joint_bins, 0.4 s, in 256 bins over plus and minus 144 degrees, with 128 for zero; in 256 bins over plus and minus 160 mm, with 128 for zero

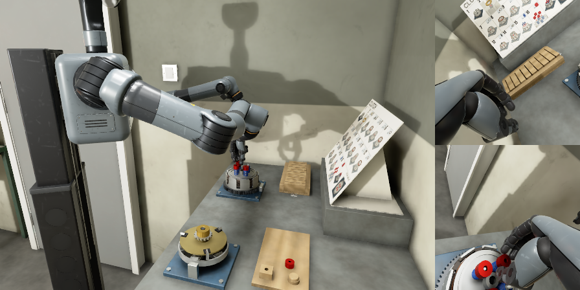R joints 58 31 -63 91 88 -61 -40, 521 70 123, 1 -1 -100, -18 98 -1, 21, tips 16 28 123, 25 66 124, 6 66 124, -13 40 66. L joints 29 54 -23 104 60 -68 4, 625 254 204, 0 1 -100, -86 51 0, 13, tips 17 -32 124, 25 -62 124, 6 -61 124, -13 -40 66. Torso joints 715. Base. Camera 194 -963 524, 22 93 -30, 97 -23 -1

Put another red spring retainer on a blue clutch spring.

128 128 128 128 128 127 127 31 129 134 126 128 126 127 128 126 127 128 128 128 128 128 128 128 128 128 128 34 128 128 128 128 128 128 128 128 128 128 128 128 128 128 128 128
